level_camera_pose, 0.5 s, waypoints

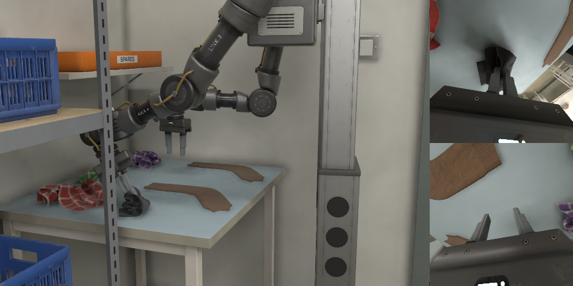R -144 354 1765, 0 100 0, -83 0 56, 50. L -250 409 1408, 48 86 -16, 88 -48 3, 8. Base. Camera 1236, 0 18 98, 100 1 0
R464588691500600500417500556050 L437602602548586484588452503008 B500500500

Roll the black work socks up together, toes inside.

L435603602549586484587451503006
